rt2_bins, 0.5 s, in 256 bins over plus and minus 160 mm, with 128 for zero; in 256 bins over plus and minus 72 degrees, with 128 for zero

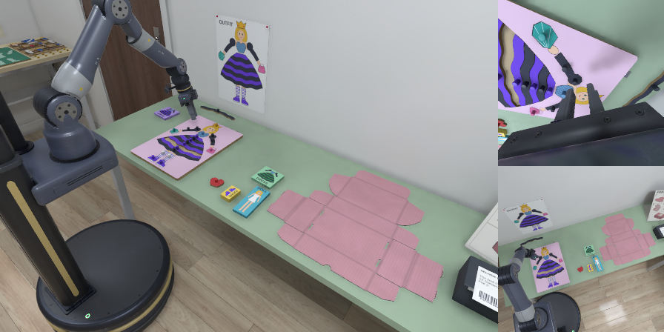R 559 -86 75, 10 -24 -96, 80 60 -7, 24. Base. Camera -288 -1034 763, 63 47 -61, 61 -79 2

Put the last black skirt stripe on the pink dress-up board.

0 222 142 128 134 129 186 199 128 128 128
